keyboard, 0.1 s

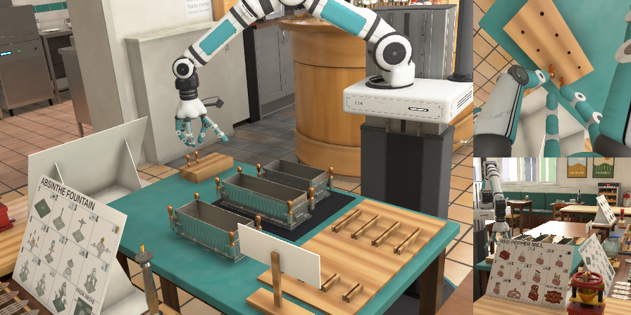R -189 539 1553, 1 100 0, -72 1 -70, 24, tips 0 -20 147, 112 -36 129, 11 16 146, -12 16 147, -111 -36 131. Base. Camera 1497, -3 37 93, 100 9 0

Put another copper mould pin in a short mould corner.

-
